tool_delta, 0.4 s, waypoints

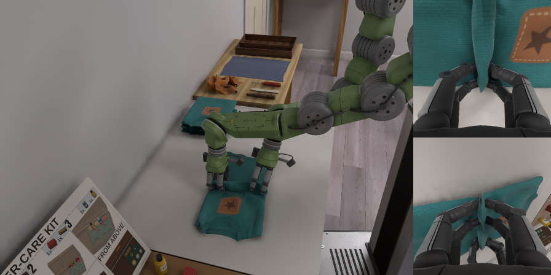R 129 886 958, -29 90 -33, -25 -40 -88, 4, tips 18 -10 144, 18 10 144, -18 11 144, -18 -7 143. L -5 901 998, 0 100 0, -31 0 -95, 3, tips 18 11 144, 18 -8 143, -18 -9 143, -18 11 144. Base. Camera 916, -3 57 82, 100 5 0

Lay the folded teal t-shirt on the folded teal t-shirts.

R499502495501502500496t500528483i500460470m500460471r500537473 L501500492502500500497t500472483i500538472m500538473r500460472
